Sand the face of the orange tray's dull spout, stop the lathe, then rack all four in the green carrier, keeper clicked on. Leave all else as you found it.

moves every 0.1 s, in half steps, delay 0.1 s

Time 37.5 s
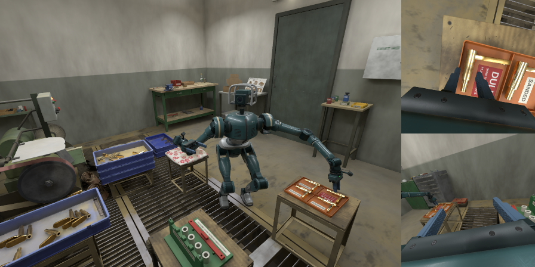C521 R496637535579507440440498420110e469679624 L739728529513597480417500444036e711646607

hold
hold
hold
hold
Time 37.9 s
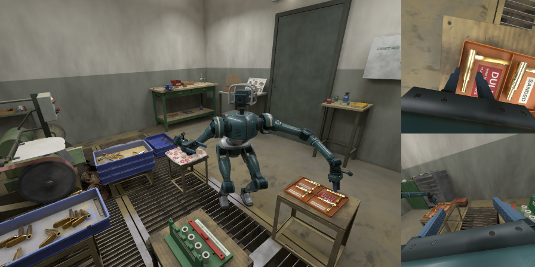C521 R496637535579507440440498420110e469679624 L739728529513597480417500444036e711646607

hold
hold
hold
hold
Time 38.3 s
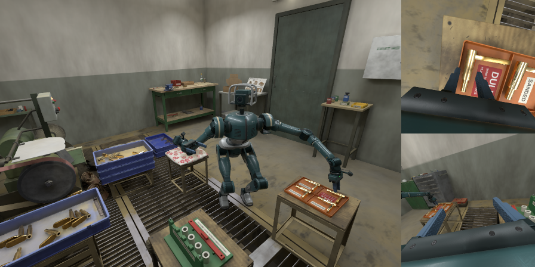C521 R496637535579507440440498420110e469679624 L739728529513597480417500444036e711646607

hold
hold
hold
hold
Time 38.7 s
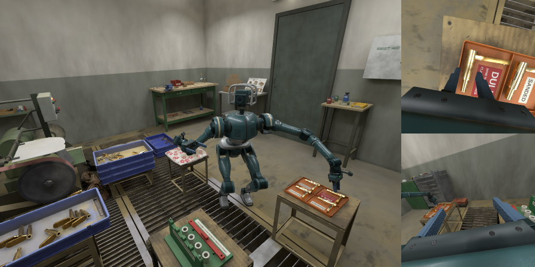C521 R496637535579507440440498420110e469679624 L739728529513597480417500444036e711646607

hold
hold
hold
hold
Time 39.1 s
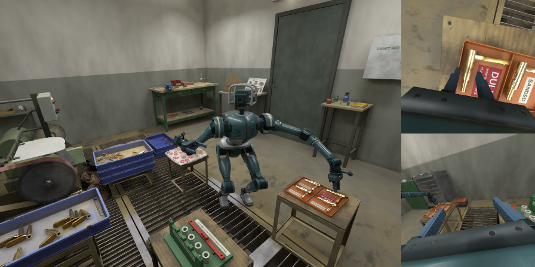C521 R496637535579507440440498420110e469679624 L739728529513597480417500444036e711646607

hold
L499504498
L496508495
L496510495503500501500
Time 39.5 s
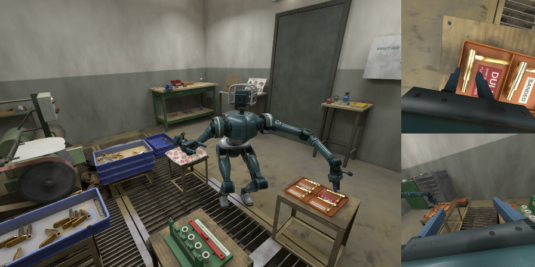C521 R496637535579507440440498420110e469679624 L739728529513597480417500444036e711646606

L499510496
L499508496
L499510498
L499510498
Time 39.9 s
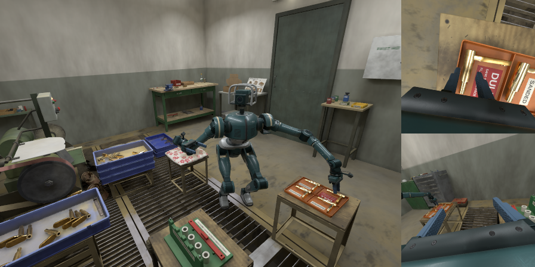C521 R496637535579507440440498420110e469679624 L738730528513597481417500444036e710647604

L499510498
L500510500
L500510500
L497508499
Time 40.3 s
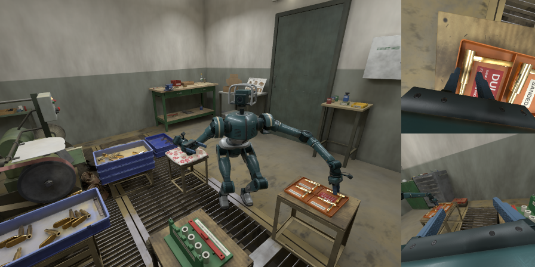C521 R496637535579507440440498420110e469679624 L738732528513597481417500444036e709649604

L492506496
L490504495
L487504492e499496490
L486506490
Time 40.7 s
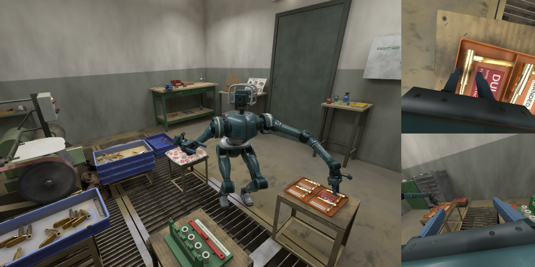C521 R496637535580507440440498420110e469679624 L738733527513597482417501444037e709648603

L488504489
hold
L497504497
L503506501
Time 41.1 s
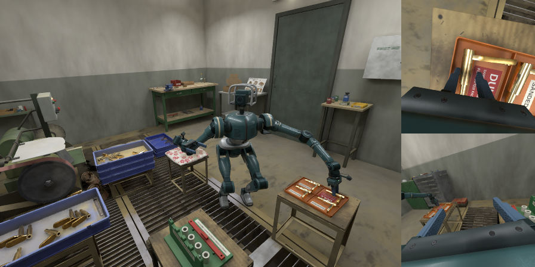C521 R496637535579507440440498420110e469680624 L736734526513597481417501444036e709648602

L505506503
L503508503
L503508501
L500508500
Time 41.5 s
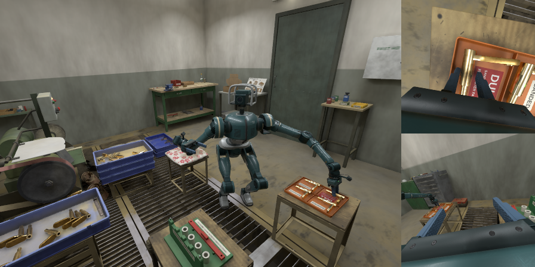C521 R496637535579507440440498420110e469680624 L737735527513597481417500444036e708649602

L500508500
L500510500
L500508500
L500508500
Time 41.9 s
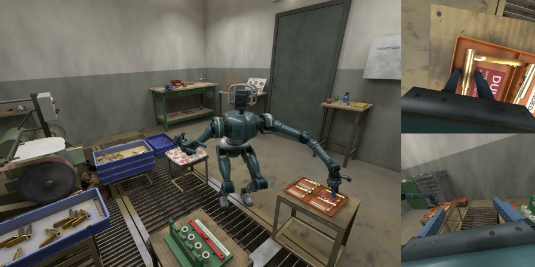C521 R496637535579507440440498420110e469680624 L737737527513597481417500444036e708650601

hold
L503510501
L501512502
L500502500
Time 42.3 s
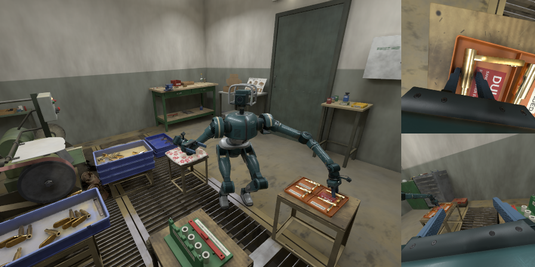C521 R496637535579507440440498420110e469680624 L737737527513597481417500444036e707650601

hold
hold
hold
hold
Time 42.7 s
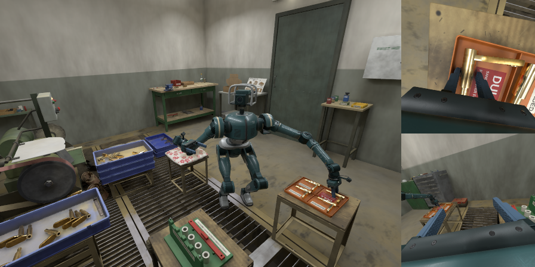C521 R496637535579507440440498420110e469680624 L737737527513597481417500444036e708650601

hold
hold
hold
hold
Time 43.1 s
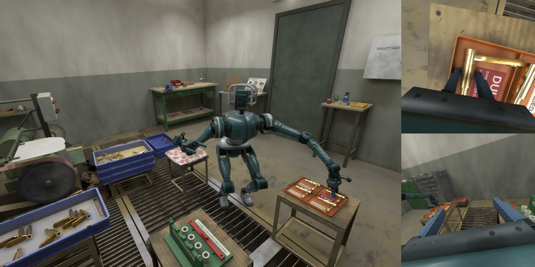C521 R496637535579507440440498420110e469680624 L737737527513597481417500444036e708650601

hold
hold
hold
hold
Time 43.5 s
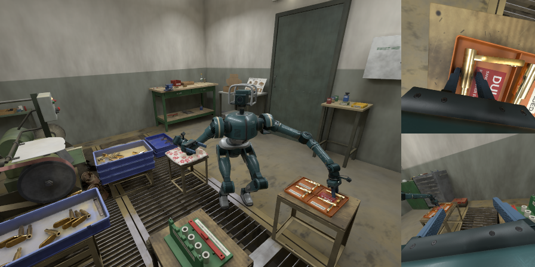C521 R496637535579507440440498420110e469680624 L737737527513597481417500444036e708650601

hold
R495496497503504501460 L500502500500500500464
R490490495507510502460 L500498500
R484486495511516503460 L500486500
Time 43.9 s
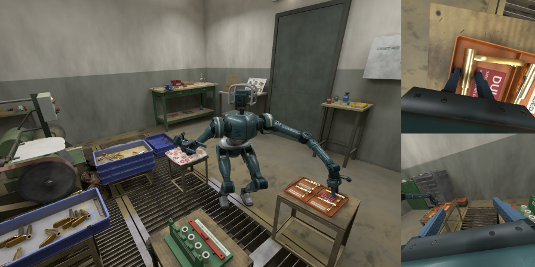C521 R495636535578508438438499421102e468678624 L737737527513597481417501444030e708650601

R479484494514520504460 L497470499
R477482493516522505460 L500448500
R474480492518524504464 L497430499
R472478492518526504500 L478420499498502501500
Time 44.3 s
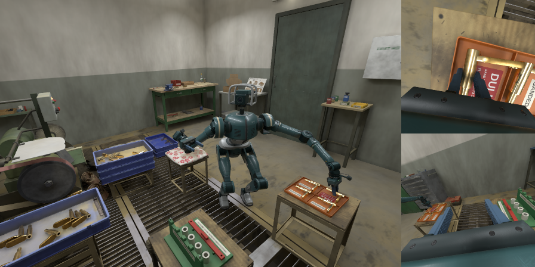C521 R491632533568518429427505432066e464672626 L737730527513597482417501444026e710646604

R472478492516526505500 L454416501496506499500
R472480492516524505500 L427428501493510498500
R473480494518524504500 L408442501491512499500
R473480494518526504500 L399452502491512497500
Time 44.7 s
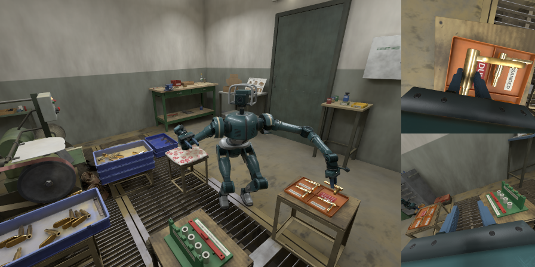C521 R485628531553531421416510447044e459664626 L725715527513597478414500449026e715639612

R473480494516526505500 L399452502491512497500
R471480495516524505500 L397452500491512499500
R471480495518524504500 L398452502491512499500
R471480495518526504500 L398454502491514499500
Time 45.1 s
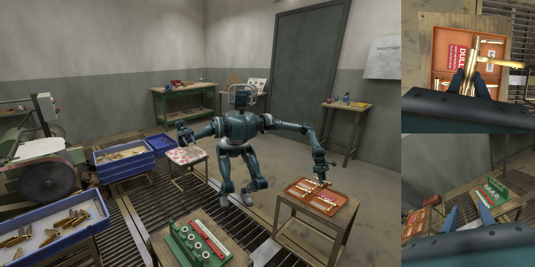C521 R479624530536543417407512466044e455655624 L704705528513595471410499456026e716637615

R472480497519526506500 L399454500491514499500e498490488
R472480497519524506500 L399452500491512497500
R472480497518524504500 L398452502491512497500
R472480497516524505500 L398454502491512499500
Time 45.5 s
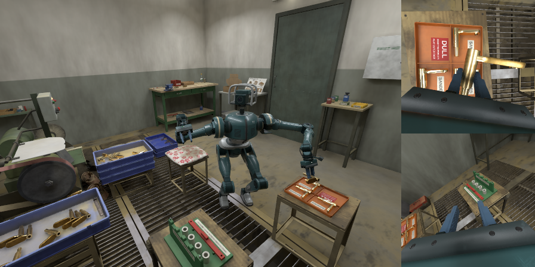C521 R472619529519556419402512485044e451645619 L682695528512592464406499465026e715636611

R472480497516524505500 L398454502491514499500
R472480499518526504500 L399454502491514497500
R472478499519526506500 L399452502491512497500e477496442
R474478498519524506500 L398452502491512499500e470492436
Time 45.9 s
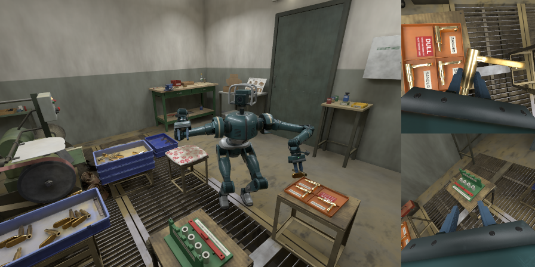C521 R466615529502567426401509505044e450635614 L660686529511590457403499474026e711636601

R474480498516524505500 L398454504491514499500e466494435
R475480500516524505500 L402456503491512499500e458492432
R477482501516522505500 L408458503491512499500
R481484500512516504500 L423464502493510498500
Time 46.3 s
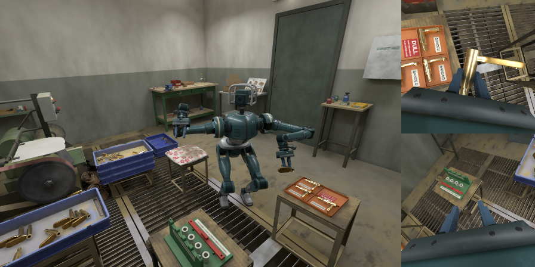C521 R461611529487576436403503523044e450625608 L639676529508587450401499483026e702634586

R485488501508512504500 L442472502495508497500
R492494501504508501500 L468482500
hold
L500498500499500503500
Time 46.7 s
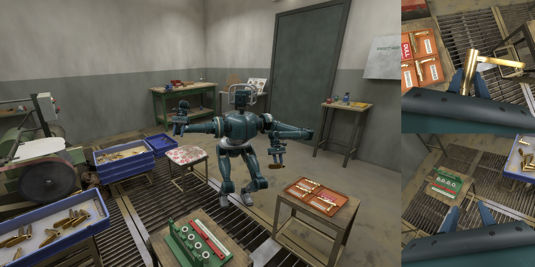C521 R458609529481579441405500531044e451622606 L629672530507585448401501488026e697633580

hold
hold
L500496500498500501500
hold
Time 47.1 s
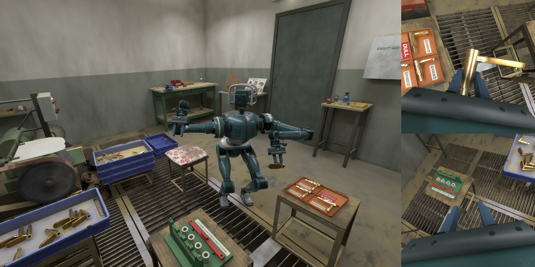C521 R458609529481579441405500531044e451622606 L629672530506585448401500488026e697633580

hold
hold
hold
hold
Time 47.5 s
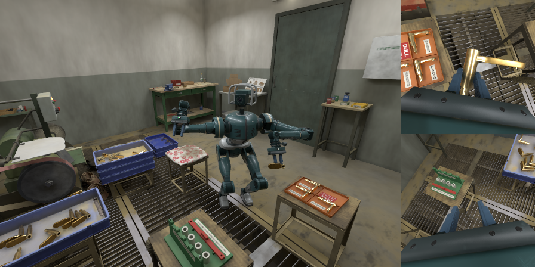C521 R458609529481579441405500531044e451622606 L629672530506585448401500488026e697633580

hold
hold
hold
hold
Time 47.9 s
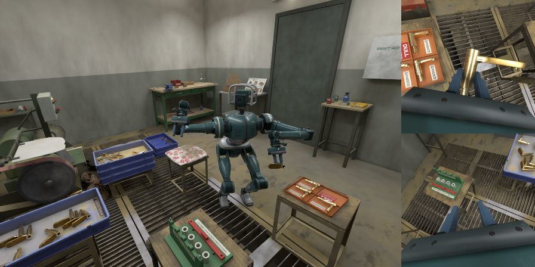C521 R458609529481579441405500531044e451622606 L629672530506585448401500488026e697633580

hold
hold
hold
hold
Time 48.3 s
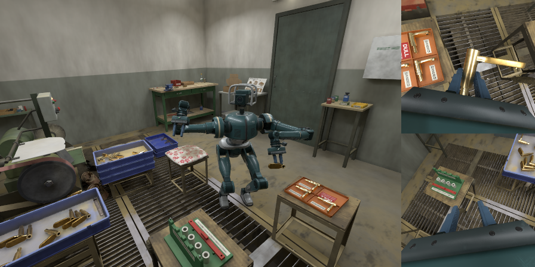C521 R458609529481579441405500531044e451622606 L629672530506585448401500488026e697633580

hold
hold
hold
hold
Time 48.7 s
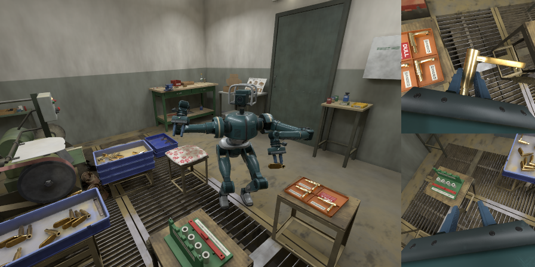C521 R458609529481579441405500531044e451622606 L629672530506585448401500488026e697633580

hold
hold
hold
hold
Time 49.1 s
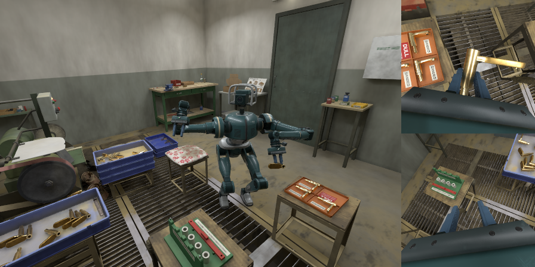C521 R458609529481579441405500531044e451622606 L629672530506585448401500488026e697633580

hold
hold
hold
hold
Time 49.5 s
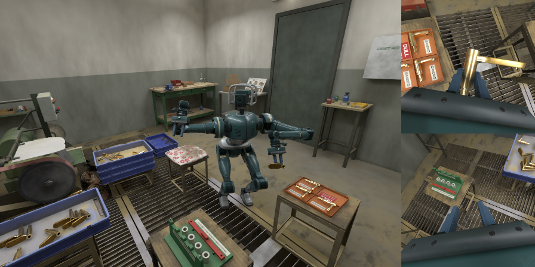C521 R458609529481579441405500531044e451622606 L629672530506585448401500488026e697633580

hold
hold
hold
hold
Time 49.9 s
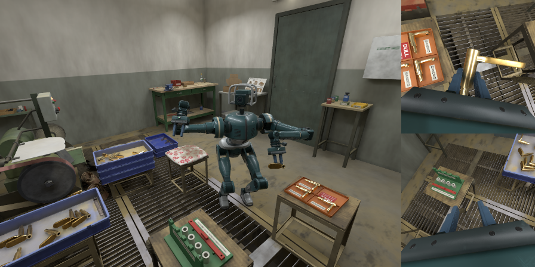C521 R458609529481579441405500531044e451622606 L629672530506585448401500488026e697633580

hold
hold
hold
hold
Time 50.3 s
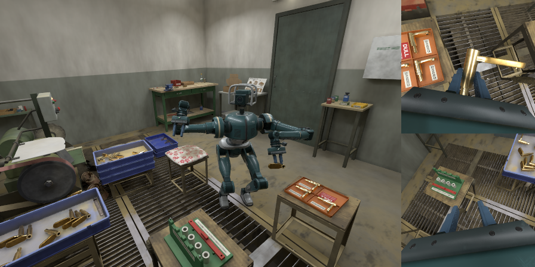C521 R458609529481579441405500531044e451622606 L629672530506585448401500488026e697633580

hold
B500499500
B501496500
B501493501
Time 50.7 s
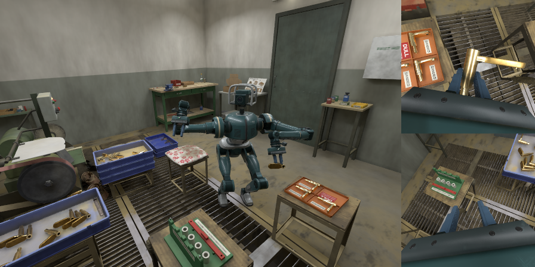C521 R458608529481579441405500531044e450622606 L629672530506585448401500488026e697633580

B502489501
B502487501
B503484501
B503482502
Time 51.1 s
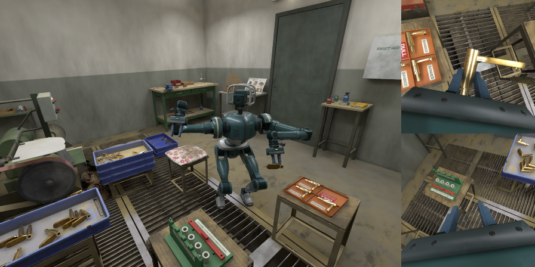C521 R454609527481579441405500531044e445622604 L624672528506585448401500488026e692633579

B503479502
B503476502
B504474502
B505472503
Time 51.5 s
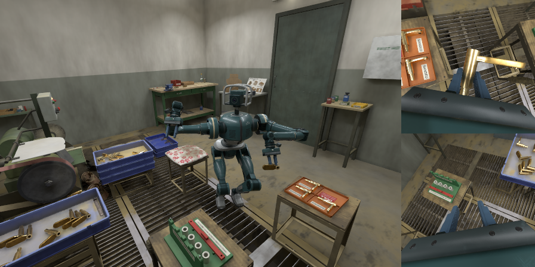C521 R445609524482579441405500530044e435622600 L616672526507585448401500487026e682633577

B505470503
B505468503
B506466503
B506464503
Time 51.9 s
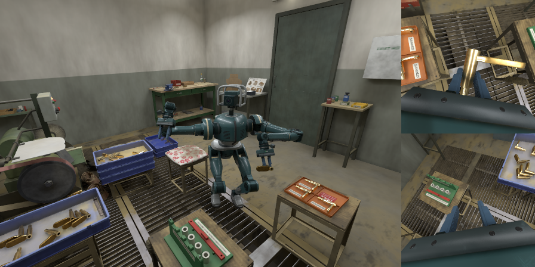C521 R433609519482579441404500529044e423622595 L604672523507585448401500486026e670633574

B506463503
B506462503
B506461503
B507461504
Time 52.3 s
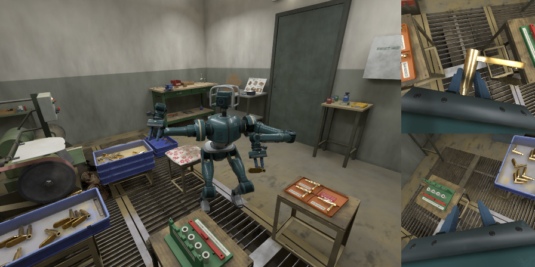C521 R419609513483579441404500528044e407622589 L589672518508585448401500485026e654633570

B507460504
B507460504
B506460503
B506460503
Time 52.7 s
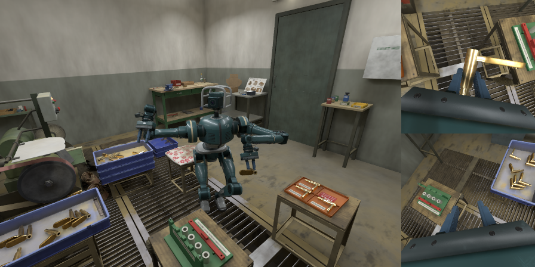C521 R403609506483579441404500527044e391622582 L574672513508585448401500484026e638633566

B506460503
B507461504
B507462504
B506463503
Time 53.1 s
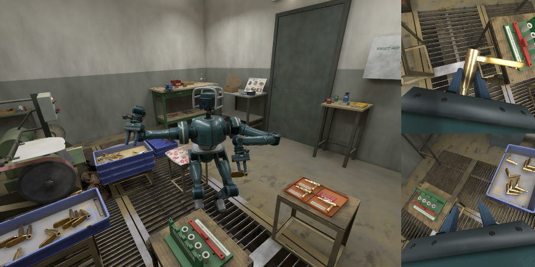C521 R388609499484579440404500526044e375622575 L559672508509585448401500483026e623633562

B505465503
B505466503
B506468503
B506469503
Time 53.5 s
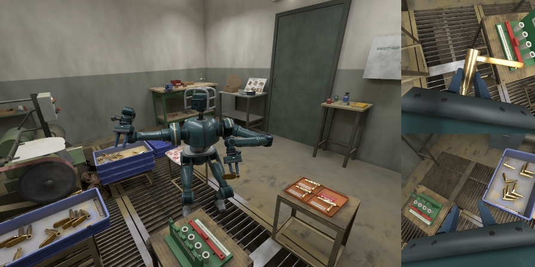C521 R375609493484579440403500526044e361622569 L545672504509585448402500482026e609633558

B505471502
B504473502
B503476502
B503479502
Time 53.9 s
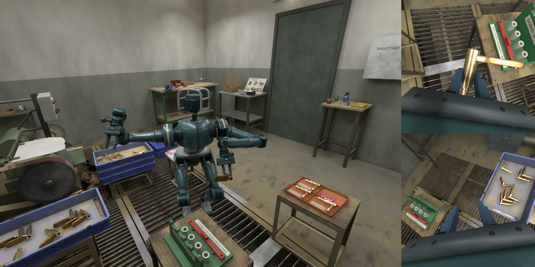C521 R364609488485579440403500525044e350622564 L534672500510585448402500481026e598633555

B503481502
B503483502
B503486501
B502490501
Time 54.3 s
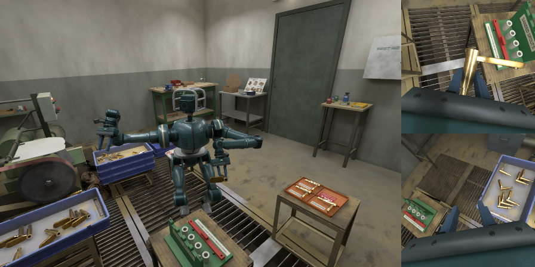C521 R357609485485579440403500524044e344622561 L527672498510585448402500481026e592633553

B501493501
B500495500
hold
B501498498
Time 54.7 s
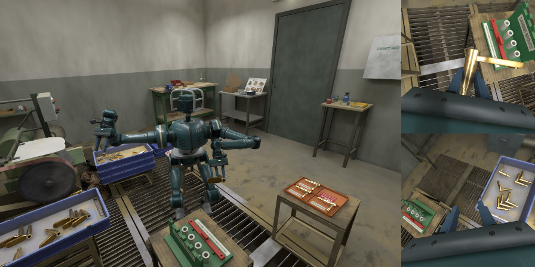C521 R355609484485579440403500524044e341622560 L525672497510585448402500481026e589633552

B501496494
B501493490
B501489485
B501486481
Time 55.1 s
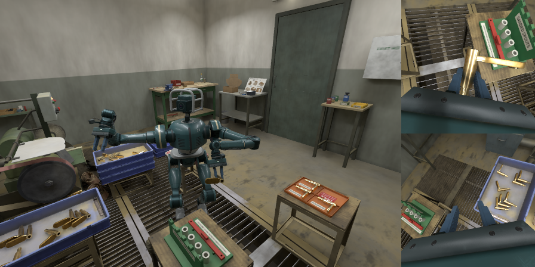C521 R350609485484579440404500526044e338622563 L521672495509585448401500483026e585633548

B501484476
B502481473
B502478469
B502476465
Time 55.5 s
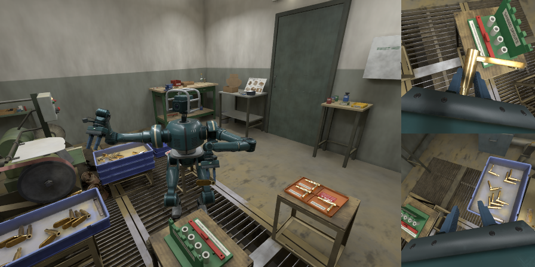C521 R335608493480579442406500533044e327622571 L506672489505585447400500490026e573633537

B502474461
B502471459
B502469456
B502467453
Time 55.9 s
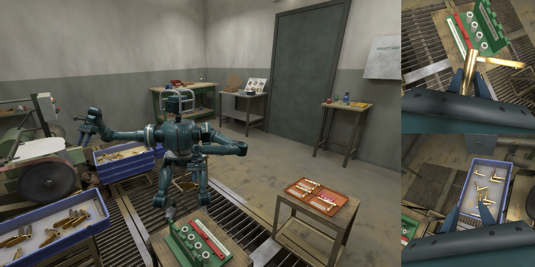C521 R311609506473579445410500544044e313622586 L481672483499585447400500502026e552633522

B502466450
B503464448
B503463446
B502461445
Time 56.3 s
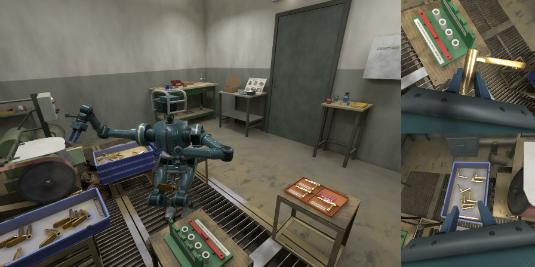C521 R284608528465579449418500557044e297622607 L448672480491585448401500517026e524633507

B502461444
B502460443
B503460442
B503460442
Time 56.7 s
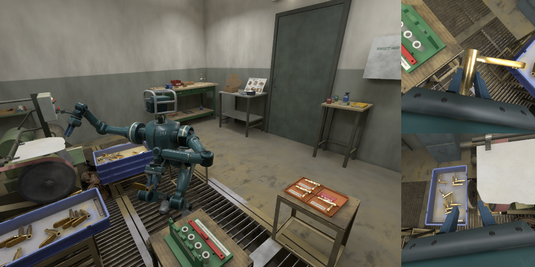C521 R258609557457579456429500570044e284622633 L411672482482585450406500533026e490633495

B502460442
B502460443
B502461444
B503462445
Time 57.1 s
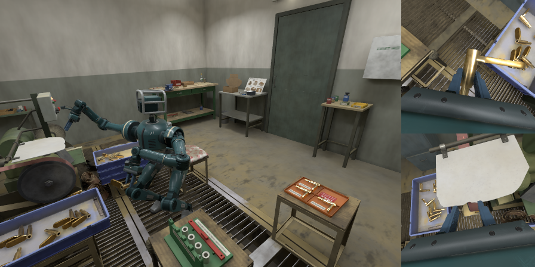C521 R236609591450579464442500581044e275622661 L374672490474585454413500549026e455633490

B502462446
B502463447
B502465450
B503468453
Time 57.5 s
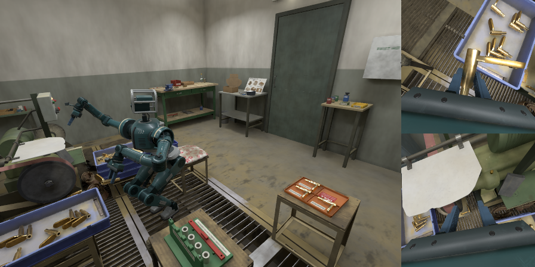C521 R222609625445579472456501590044e272622688 L342672504467585459422500563026e422633490

B503469455
B502471458
B502473461
B502476465
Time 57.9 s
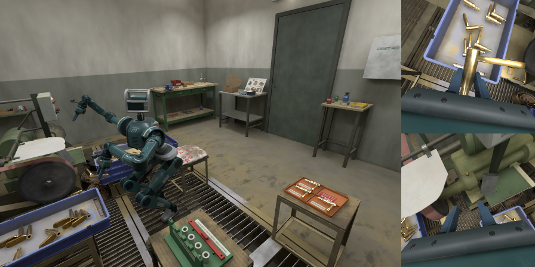C521 R214609654442579480468500595044e272622709 L317672518462585464431500572026e396633494

B502478468
B501481472
B501483476
B501486481
